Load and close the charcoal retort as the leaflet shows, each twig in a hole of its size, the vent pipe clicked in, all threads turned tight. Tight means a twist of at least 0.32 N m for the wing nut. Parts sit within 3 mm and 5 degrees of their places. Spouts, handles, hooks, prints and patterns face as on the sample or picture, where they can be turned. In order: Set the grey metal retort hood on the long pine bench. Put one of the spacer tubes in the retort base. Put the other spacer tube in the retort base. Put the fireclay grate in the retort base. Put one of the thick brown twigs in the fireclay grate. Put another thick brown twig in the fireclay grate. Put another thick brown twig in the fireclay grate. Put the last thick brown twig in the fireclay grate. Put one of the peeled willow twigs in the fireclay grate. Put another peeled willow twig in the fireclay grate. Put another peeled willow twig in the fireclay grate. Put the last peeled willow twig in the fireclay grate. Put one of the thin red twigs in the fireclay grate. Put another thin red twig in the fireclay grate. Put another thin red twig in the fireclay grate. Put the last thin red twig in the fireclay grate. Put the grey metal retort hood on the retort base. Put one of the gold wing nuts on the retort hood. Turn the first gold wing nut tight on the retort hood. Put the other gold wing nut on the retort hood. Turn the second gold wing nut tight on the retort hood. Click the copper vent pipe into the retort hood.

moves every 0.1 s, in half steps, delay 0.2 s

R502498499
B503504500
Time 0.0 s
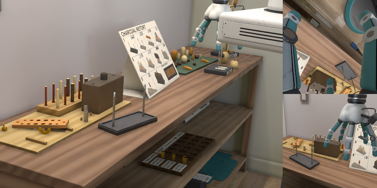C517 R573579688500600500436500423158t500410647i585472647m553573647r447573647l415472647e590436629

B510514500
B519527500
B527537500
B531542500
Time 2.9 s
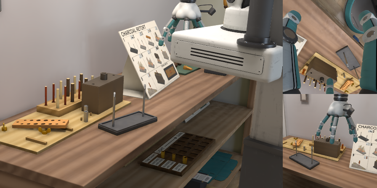C517 R542579681500600500436500423158t500410647i585472647m553573647r447573647l415472647e563444612

Re507528477
Re506526480
R502500499e504522485
Re503518488
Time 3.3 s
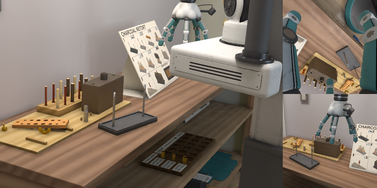C517 R542579681500600500436500423158t500410647i585472647m553573647r447573647l415472647e564450606

R502500499
Re502508495
hold
hold
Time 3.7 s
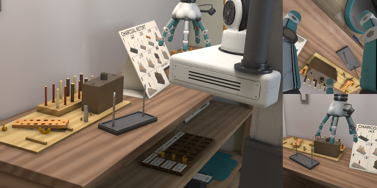C517 R543579680500600500436500423158t500410647i585472647m553573647r447573647l415472647e565454603

hold
hold
R490500498500502500500t500502500i498501500m499499500r501499500l502501500
R477498498500504500500t500505500i495502500m497496500r503496500l505502500
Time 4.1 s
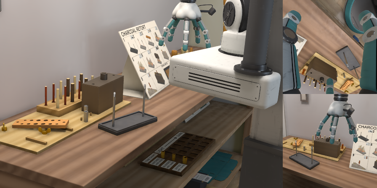C517 R543579681500600500436500423158t500410647i585472647m553573647r447573647l415472647e565454603

R454498497500506500500t500508500i492503500m495493500r505493500l508503500
R433498494500510500500t500510500i491503500m494492500r506492500l509503500
R414496491500518500500t500510500i490503500m494492500r506492500l510503500
R402494493500522500500t500508500i490503500m494492500r506492500l510503500
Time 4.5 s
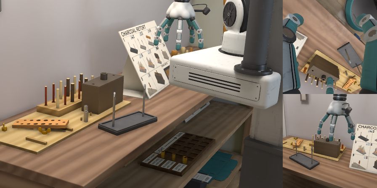C517 R535579680500600500433500426150t500417647i579475647m549567647r451567647l421475647e563455604

R395496492501526502500t500506500i490503500m494491500r506491500l510503500
R395496492501528502500t500505500i490503500m494491500r506491500l510503500
R396494491501528502500t500506500i490503500m494491500r506491500l510503500
R396496491499528503500t500507500i490503500m494491500r506491500l510503500
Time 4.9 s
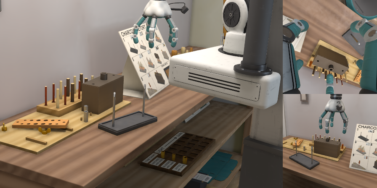C517 R513578679501600500421501438126t500427647i567478647m541557647r459557647l433478647e556457606

R397498493499526503500t500508500i489503500m493491500r507491500l510503500
R400500494500524500500t500508500i489504500m493491500r507491500l511504500
R413510492500520500500t500508500i489504500m493491500r507491500l511504500
R430520493501514502500t500508500i489504500m493491500r507491500l511504500
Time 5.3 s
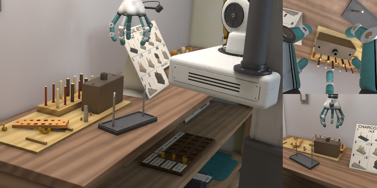C517 R490578677501600500410500456103t500436647i555482647m534546647r466546647l445482647e546461609

R459524497501508502500t500508500i489504500m493490500r507490500l511504500
R485520500501504502500t500509500i489504500m493490500r507490500l511504500
R498510501t500510500i489504500m493490500r507490500l512504500
Rt500511500i489503500m493490500r507490500l512503500
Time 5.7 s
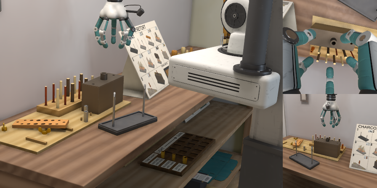C517 R477582676501600500407501464079t500446647i542487647m526536647r474536647l458487647e537467612

Rt500511499i488503499m493490499r507490499l512503499
Rt500511499i488504499m493490499r507490499l511503499
Rt500511500i490503500m496495500r504495500l506502500
Rt500512500i495502500m497496500r503496500l505502500
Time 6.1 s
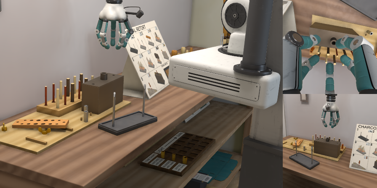C517 R477583676500600500406500465048t500461646i527491647m517523647r483523647l473491647e536467612

R504498500t500511500i496501500m497496500r503496500l505502500
Rt500511500
Rt500507497i488504495m493490495r507490495l511504495
R504498498t500501500i499500500m499499500r501499500l501500500
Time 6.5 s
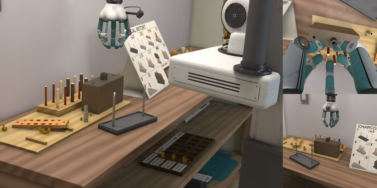C517 R477583676500600500406500465032t500473647i521493647m513518647r487518647l478493647e537467612

Rt500501501
Rt500507498i493502496m495494496r505494496l508502496
R500502500500508500500t500507497i492503496m495493496r505493496l508503496
R496508500498518501500t500500498i499501498m500499498r501499498l501501498
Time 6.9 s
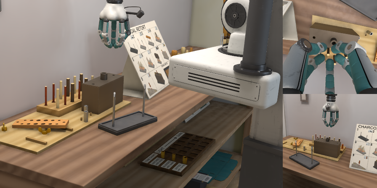C517 R477583676500600500406500465024t500477647i518494646m511515646r489515646l482494646e537467612

R490516498498536501500t500492502i511497503m507509503r493509503l489497503
R485522496500560500500t500490503i514496504m509512504r491512504l486496504
R483524497501578502500
R483524497501584502500
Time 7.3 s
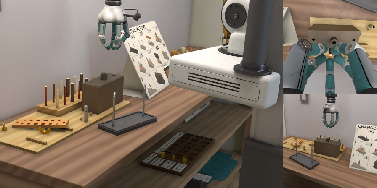C517 R475586676500600499401500485024t500478645i518494644m511515644r489515644l482494644e535469613

R483524497500584500500
R486528498500582500500
R490526498500568500500
R496522497500548500500
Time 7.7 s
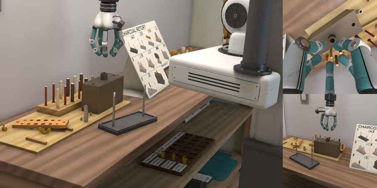C517 R471592675500600500411500545038t500473647i525492646m516522647r484522647l475492646e532472615

R500514500501526502500
R503504501501510502500
hold
hold
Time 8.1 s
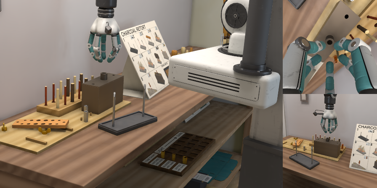C517 R469596675500600500429500570038t500473647i525492646m516522647r484522647l475492646e529474617

hold
R502508499
R503520496
R504538494
R504550494
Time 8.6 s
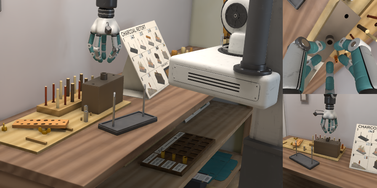C517 R470597675500600500429500570038t500473647i525492646m516522647r484522647l475492646e529475617

R503554496
R502550499
R502536499
R502520499
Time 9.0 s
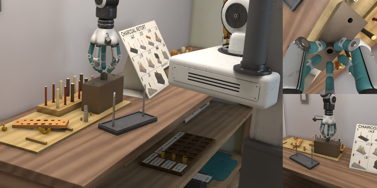C517 R470608674500600500429500570038t500473647i525492646m516522647r484522647l475492646e525480620

R504508498
hold
R503498501
Rt500502500i499500500m499499500r501499500l501500500
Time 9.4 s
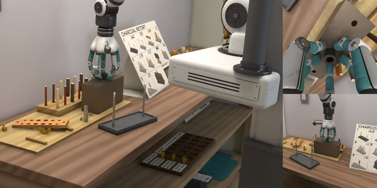C517 R470613674500600500429500570038t500473647i525492646m516522647r484522647l475492646e524482621

Rt500505500i495501500m497496500r503496500l504501500
Rt500505500
Rt500505500i495502500m497496500r503496500l504501500
Rt500505500i495502500m497496500r503496500l505501500
Rt500505500i495502500m497496500r503496500l504501500
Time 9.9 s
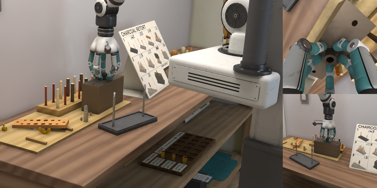C517 R470613674500600500429500570032t500477647i522493647m514519647r486519647l477493647e525482621

Rt500505500i495502500m497496500r503496500l505502500
Rt500505500i499500500m496495500r500499500l505502500
Rt500506497i490503495m494492495r506492495l509503496
Rt500518488i474508482m484479482r516478482l524508483
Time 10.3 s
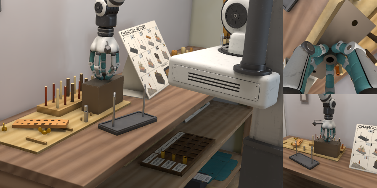C517 R470613674500600500429500570023t500482647i518494647m512516647r488516648l481493647e525482621

Rt500527479i463512468m477469467r524468468l536512468
Rt500529477i461513464m476467463r525466464l538512464
Rt500528479i462513466m476467465r525467466l538511466
Ri465516468
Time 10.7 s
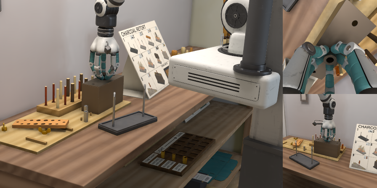C517 R470613674500600500429500570019t500484646i516494646m511514646r489514646l483495646e524482621

Rl538509468
Ri466517468m476468465
hold
hold
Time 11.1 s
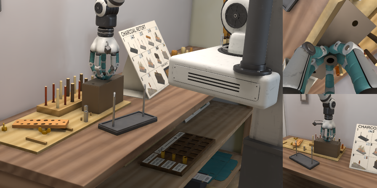C517 R470613674500600500429500570018t500485645i514492645m511514646r489514646l483496645e525482621

Ri466518469m475468465l538508468
hold
hold
R502494499i467519469
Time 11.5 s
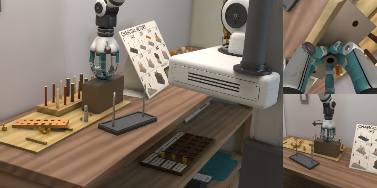C517 R470613674500600500429500570018t500485645i514493645m510514646r489514646l484495645e524482621

hold
hold
hold
R503486501i467519469r526468465l538509467
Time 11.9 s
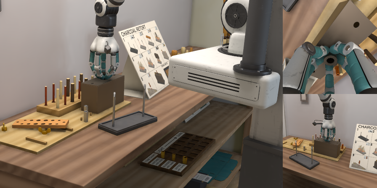C517 R470613674500600500429500570018t500485645i514493645m510515646r488514646l484495645e525482621

R503476501
R504464500m477466464r527468465
R509454500
R528442507
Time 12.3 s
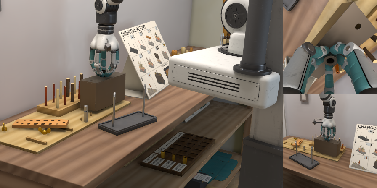C517 R470609674500600500429500570018t500485645i514494645m509515646r487514646l484495645e526479620

R552436513
R574436521
R586442524t499526481m478465464r528469465
R596454526
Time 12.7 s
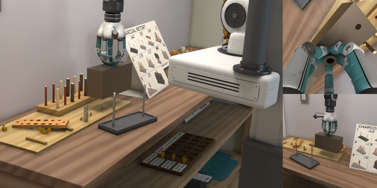C517 R477598676499600500429499570018t500485645i514494645m509515646r487514646l484495645e531473617

R600466526
R603484527
R603502527
R600522526
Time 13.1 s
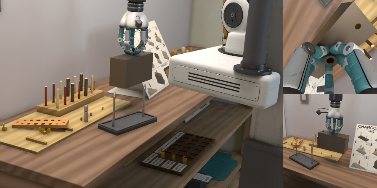C517 R498589682499600500429499570018t500485645i514494645m509515646r488514646l484495645e544466615

R596536526t499526480i467519469r529469464l537509468
R585552522t499526481
R573564519
R552568511t499526481i467520469m478465463r529470465
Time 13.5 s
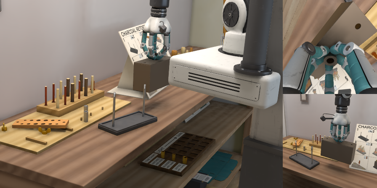C517 R519596688499600500429499570018t500485645i514494645m509515646r488514646l484495645e551465618

R529562506t499526481
R512544501t499526481
R504528498t499525481
R502518499t499525481
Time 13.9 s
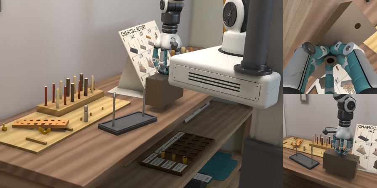C517 R529610690499600500429500570018t500485645i514494645m510515646r488514646l484495645e553470627

R500512500t499525481
Rt498525482
R501498497t498525482m478464463
Rt498525482
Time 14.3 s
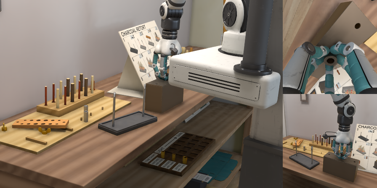C517 R529615691500600500429500570018t500485645i514494645m510515646r488514646l484495645e552473630

Rt498525482i468521469m478464462l536510469
Rt498525482
Rt498525482
R499498498t498525482l537509469
Rt498525482
Rt498525482
R501496497t498525482
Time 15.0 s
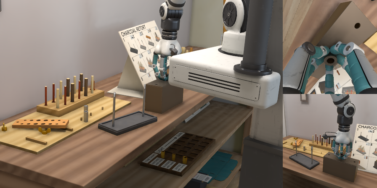C517 R529615691500600500429500570018t500485645i515494645m510515646r488514646l484495645e552473630

Rt498524482r529470464l536508469
Rt498524482i468522469
R502498499t499513492i480511486m487479484r517482485l521505487
Rt500501500i499500500m499500500r500499500l500501500
Rt500499500i501500500m500501500r500501500l499500500
hold
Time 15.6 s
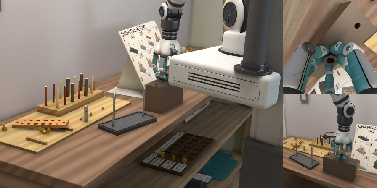C517 R529615690500600500429500570019t500485645i515494645m510515646r488515646l483495646e552473630

Rt500500499m500500499r501500499l501500499
Rt500500499i501501499m500500499r500500499l500500499
Rt500496499i505500499m503503499r498503499l497499499
Rt500490500i509499500m505506500r496507500l492497500
Rt500490501i509498501m505505500
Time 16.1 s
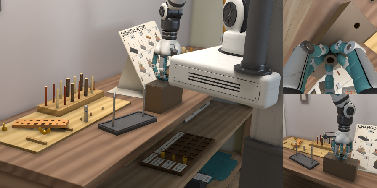C517 R529615690500600500429500570024t500482645i517493646m511518647r486517646l481494646e552473630

Rt500494501i506499501r499504500l496498501
Rt500498501m501500500r500501500
hold
R501494497
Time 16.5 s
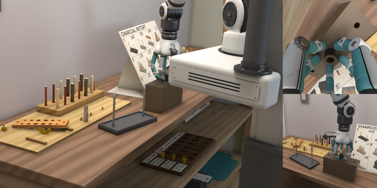C517 R529615690500600500429500570039t500473646i526492646m516522646r484523646l474492646e552473630

R501484497
R499468498
R496456495
R482456486500498500500t500503500i498500500m498498500r502498500l503501500
R460466472500496500500t500504500i496501500m497497500r502497500l504501500
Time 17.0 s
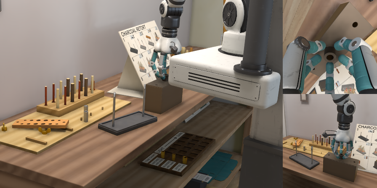C517 R528612690500600500429500570039t500473646i526492646m516522646r484522646l474492646e553471628

R437482459500494500500t500505500m497497500r502497500l504501500
R420498447500490500500i496501500m498497500r503496500l503501500
R414506443498488501500t500503499i496501498m497496498r503496498l505502498
R414510443498488501500t500512494i484505491m490486491r510486491l517506491
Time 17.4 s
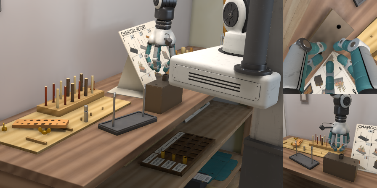C517 R518605684500600500426500568032t500477646i523493646m513519646r485520646l478493646e548467621

R414512443500488500500t500500501i499500501m500500501r500499501l500500501
R414512443500486500500t500504498i494502497m497495497r504495497l506502497
R414512443498486501500t500494504i508498505m505506505r495507505l492497505
R414514443499486503500t500497502i505499503r497504503
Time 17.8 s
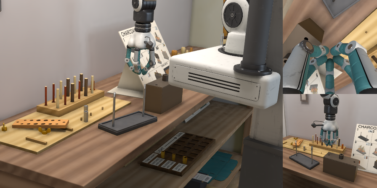C517 R501607673500600500421500562013t500484643i514495642m508511642r492511642l488496642e541468618

R414514443501486502500t500496502l494498503
R414512443500486500500i502499501
R417514444498488501500m501501500
R417518444499490503500
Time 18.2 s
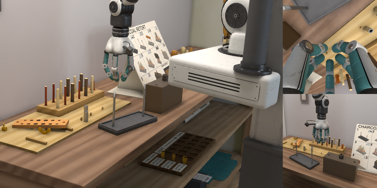C517 R481610660500600500415500553025t500479647i520494646m512516647r488517647l481494647e531471614

R424524450499490503500
R439530458500492500500
R459530473500496500500
R480524485499498503500
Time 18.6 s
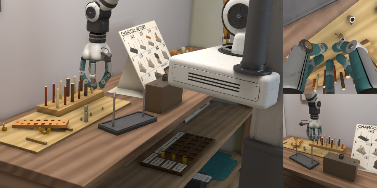C517 R463615648500600500411500545027t500478647i520493646m513517647r487517647l480493647e520477610

R496516495499498503500
hold
hold
hold
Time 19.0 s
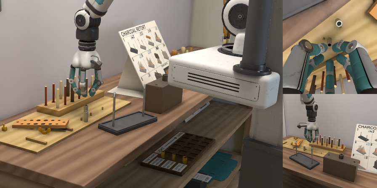C517 R457621644500600500410501543027t500478647i520493646m513517647r487517647l480493647e515482609

hold
hold
hold
R504498503
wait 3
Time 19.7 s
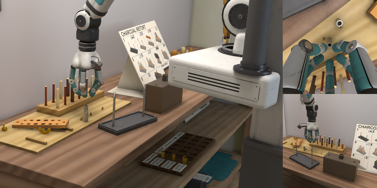C517 R457621645500600500410500543027t500478647i520493646m513517647r487517647l480493647e515482609

R502504499
R502514499
R503530501
R503542501
R503544501
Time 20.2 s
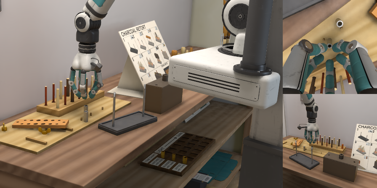C517 R457623645500600500410500543027t500478647i520493646m513517647r487517647l480493647e514483610

R504540498
R504528498
R503518501
hold
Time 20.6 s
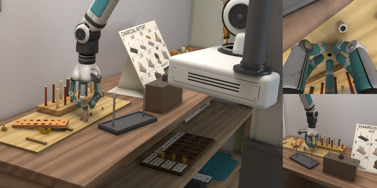C517 R457633644500600499410501543027t500478647i520493646m513517647r487517647l480493647e511489612

hold
hold
R502498499t500504500i497501500m498497500r502497500l503501500
Rt500505500i495502500m497496500r503496500l505502500
Rt500505500m497496500r504495500
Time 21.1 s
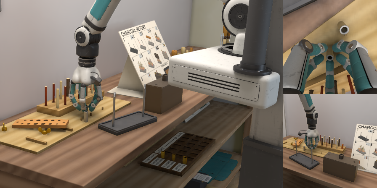C517 R457634645500600500410500543027t500478647i520493646m513517647r487517647l480493647e510490612

Rt500505500i495502500m497496500r504495500l505502500
Rt500505500i495501500m497496500r504495500l505502500
Rt500505500i495501500m497496500r504495500l505501500
Rt500502500i495502500m496495500r501498499l506502500
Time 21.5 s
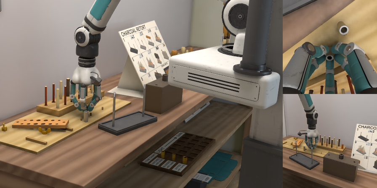C517 R457634645500600500410500543016t500484647i516495647m510513647r491513647l484495647e510490612

Rt500503498i496502497m497496497r503495496l505501497
Rt500508495i490503493m494492493r507490492l510503493
Rt500512493i485504490m491487489r510486490l515505489
hold
